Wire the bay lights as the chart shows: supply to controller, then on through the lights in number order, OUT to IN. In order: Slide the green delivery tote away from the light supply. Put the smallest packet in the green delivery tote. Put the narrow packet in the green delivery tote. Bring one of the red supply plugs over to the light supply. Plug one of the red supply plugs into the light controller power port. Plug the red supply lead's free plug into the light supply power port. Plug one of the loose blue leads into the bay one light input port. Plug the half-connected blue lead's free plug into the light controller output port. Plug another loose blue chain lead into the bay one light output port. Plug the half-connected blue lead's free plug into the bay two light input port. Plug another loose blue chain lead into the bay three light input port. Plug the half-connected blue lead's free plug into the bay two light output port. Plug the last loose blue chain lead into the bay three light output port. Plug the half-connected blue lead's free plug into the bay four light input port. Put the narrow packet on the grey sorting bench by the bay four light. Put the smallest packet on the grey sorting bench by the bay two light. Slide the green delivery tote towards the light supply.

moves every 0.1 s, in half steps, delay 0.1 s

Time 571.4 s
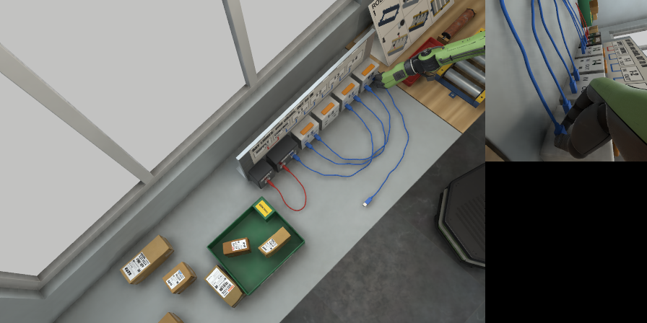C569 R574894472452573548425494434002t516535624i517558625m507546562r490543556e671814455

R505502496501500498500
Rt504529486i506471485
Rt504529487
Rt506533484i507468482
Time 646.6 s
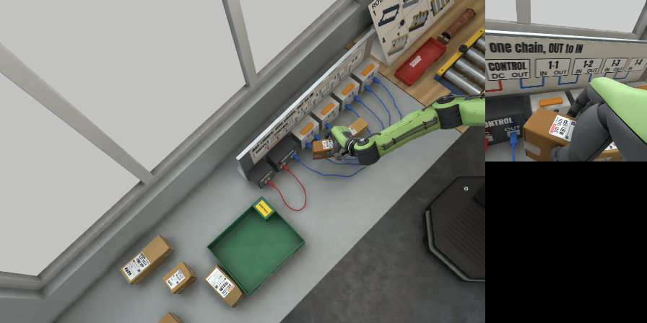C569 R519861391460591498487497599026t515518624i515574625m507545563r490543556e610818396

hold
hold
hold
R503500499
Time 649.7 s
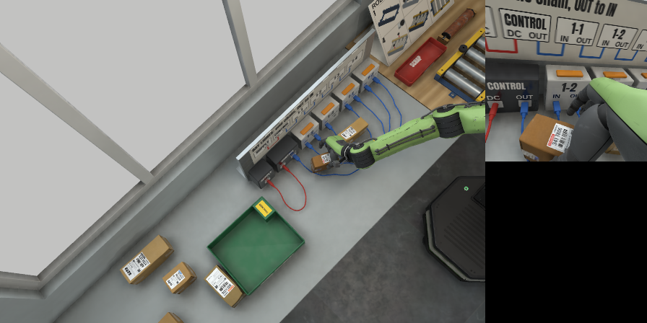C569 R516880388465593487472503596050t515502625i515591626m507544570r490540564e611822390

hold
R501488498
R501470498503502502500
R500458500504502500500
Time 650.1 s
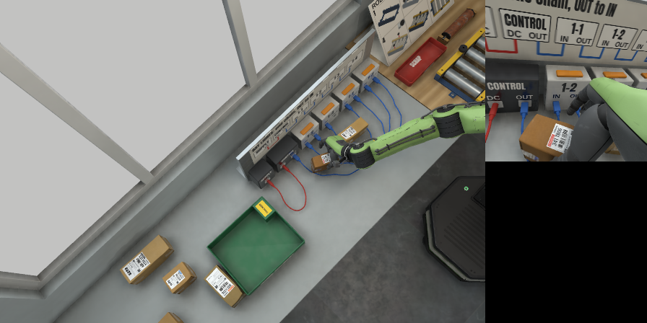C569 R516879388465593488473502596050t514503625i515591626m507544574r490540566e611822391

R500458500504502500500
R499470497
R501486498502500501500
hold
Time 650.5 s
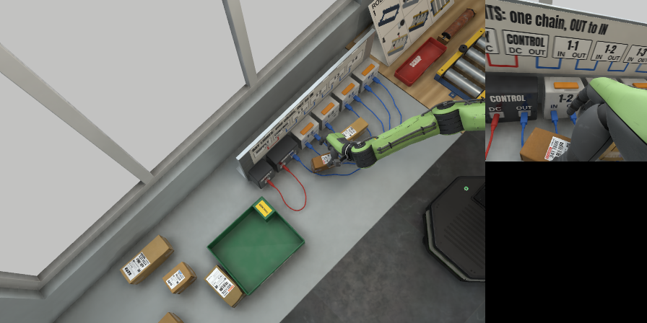C569 R516872388464593491474499597050t514503625i515591626m507544574r490540566e610820393

hold
hold
hold
hold
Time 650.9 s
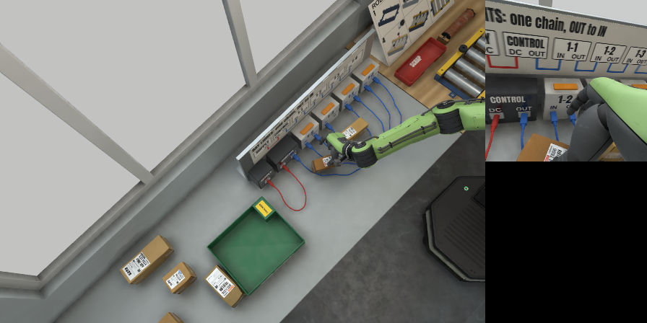C569 R516872388464593491474499596050t514503625i515591626m507544574r490540566e610820393

R498496496503492499500t500507500i500494500
R493492491507482497500t500511500i500490500
R492488486511474497500t500510500i500490500
R492488481512468496500t500510500i500490500
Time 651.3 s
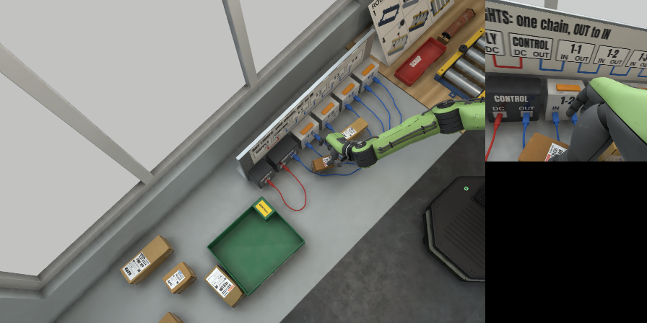C569 R515871387466594491466497594038t514511625i515583626m507544574r490540566e611820394

R494490478514464497500t500509500i500488500
R495494476515462495500t500509500i500494500
R498496476514462497500t501500500i500497500
R499498474515464498500t501508498i501487497m500500499r500500499
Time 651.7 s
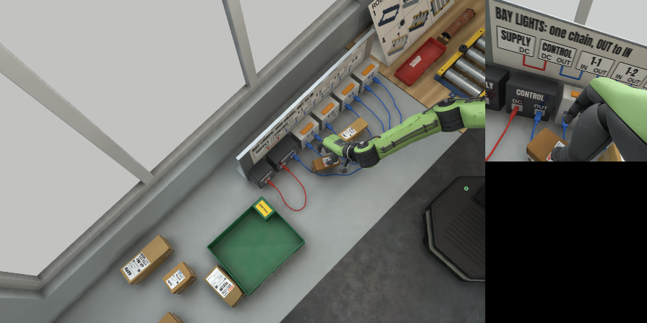C569 R514869383471595493443489581022t514521625i515572626m507544574r490540566e612821395

R501500475515464498500t500503500i500497500m499500501r501500500
R501502475516464496500t500508498i501492498m499500500r500500499
R502504478515468498500t500500501i500504501m500500501r500500501
R502506480513472498500
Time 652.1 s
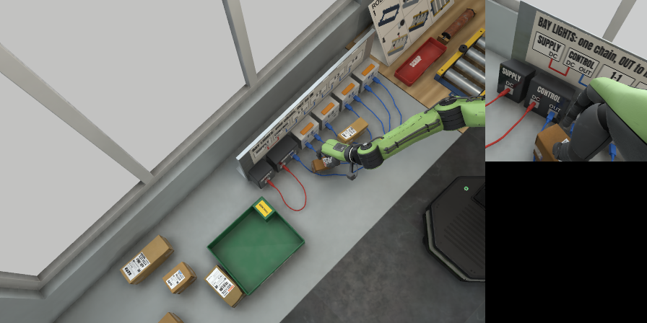C569 R515869378475597497424482563012t515527623i516564624m506544574r490540565e613822397

R504506486510478499500i499505501
R503504490508484498500t500499500
R500502496
R499502497
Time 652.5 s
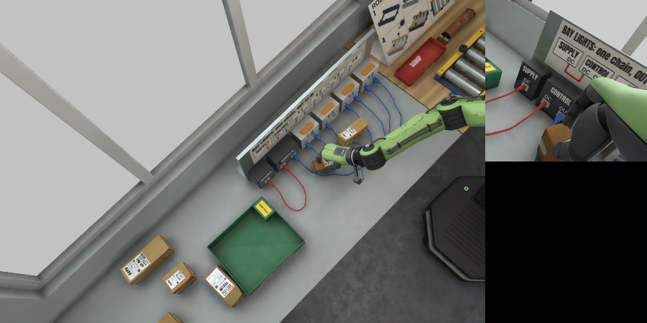C569 R515870376476597500416479550017t515525625i515569625m507544574r490540566e614822397

hold
hold
R500498500
R500490500e502490501
R500474500e502476501
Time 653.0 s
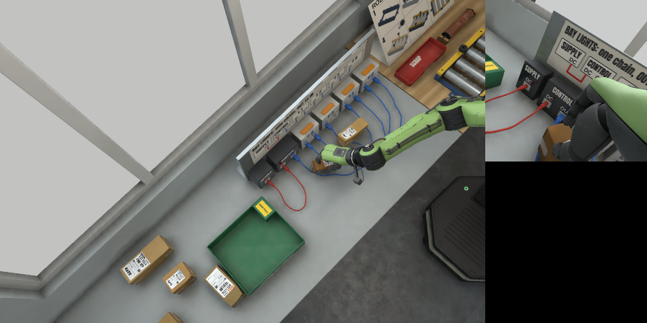C569 R515870375476597500416479550017t515524624i515569625m507544574r490540566e614822397

R500456500e501460503
R502446501e500452504
R502442501e500450504
R502446501e501452503
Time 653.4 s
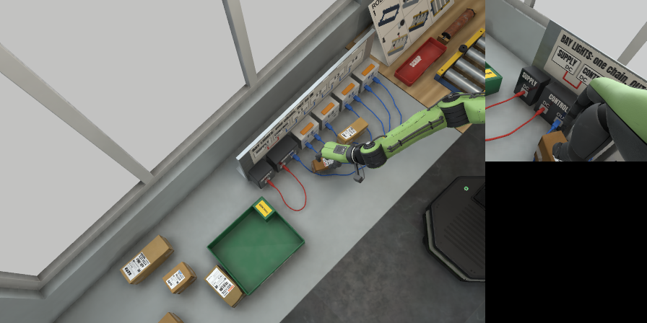C569 R515861375476597500416479550017t515524624i515569625m507544574r490540566e614813397

R500448500e499452502
R500454500e500454500
R500462500e501456498
R500478500e502470497
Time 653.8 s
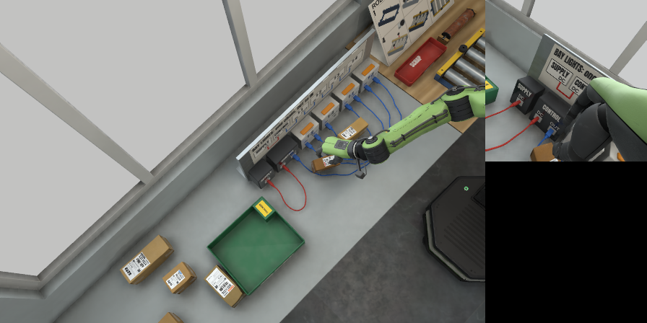C569 R515851375476597500416479550017t515524624i515569625m507544574r490540566e614803397

hold
hold
hold
hold
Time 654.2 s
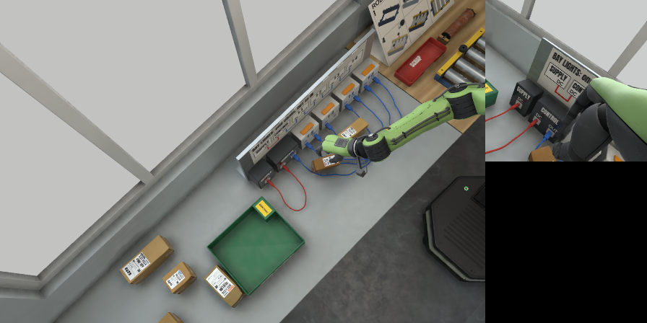C569 R515849376476597500416479550017t515524624i515569625m507544574r490540566e614801397

hold
B503500500
B511500500
B523500500
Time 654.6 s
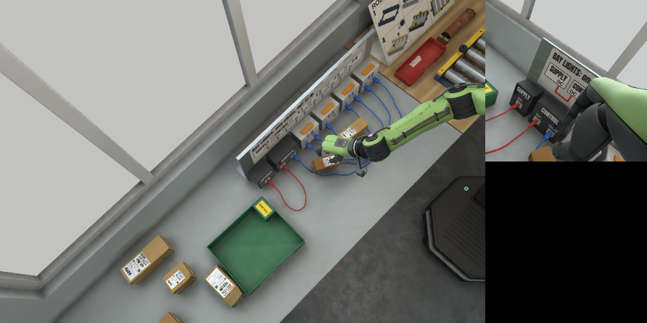C569 R515849375476597500416479550017t515524624i515569625m507544574r490540566e613801396

B536500500
B546500500
B555500500
R499502497 B562500501
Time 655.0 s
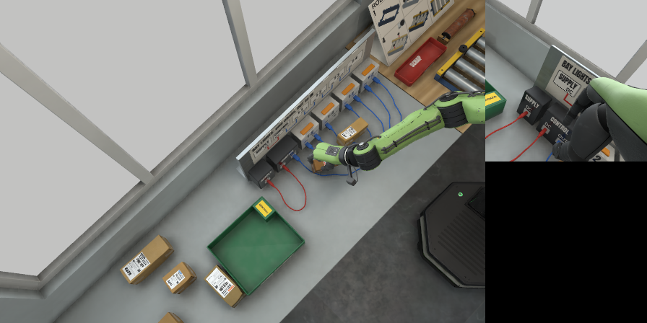C569 R503849365476597500416479550017t515524624i515569625m507544574r490540566e600801384

B567500501
B569500500
B570500500
B569500500
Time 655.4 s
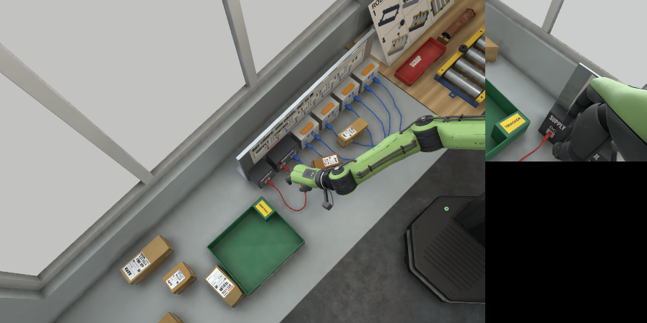C569 R483849346476597500416479550017t515524624i515569625m507544574r490540566e579801365

B564500501
B558500500
B550500500
B541500500
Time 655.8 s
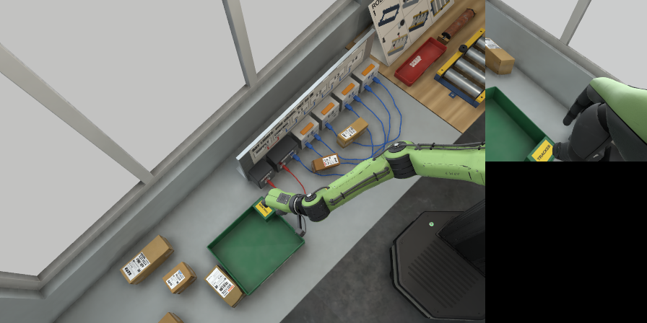C569 R464849328476597500416480550017t515524624i515569625m507544574r490540566e561801348

B529500500
B517500500
hold
hold
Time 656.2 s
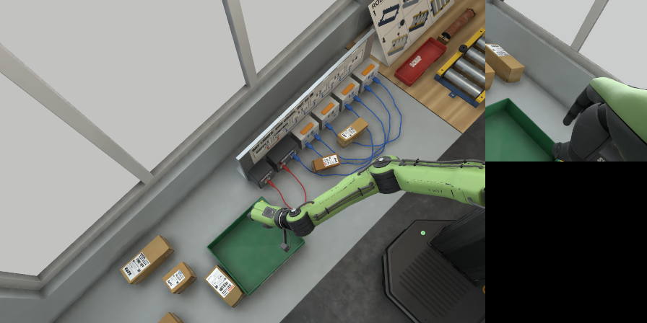C569 R456850320477597500416480550017t515524624i515569625m507544574r490540566e555801342

hold
hold
hold
R501510498505494499500
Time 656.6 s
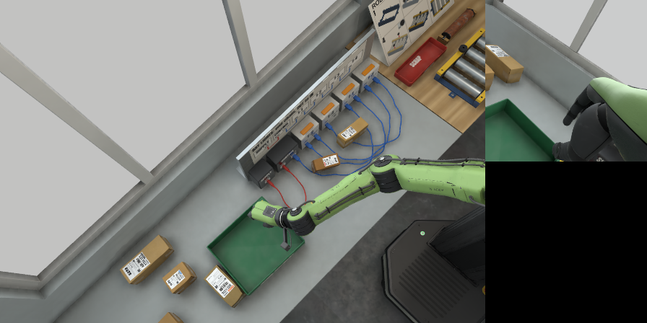C569 R456849321476597500416479550017t515524624i515569625m507544574r490540566e555801343

R508518502509486496500
R515530506514478497500
R516536508516472496500
R518542509519468495500
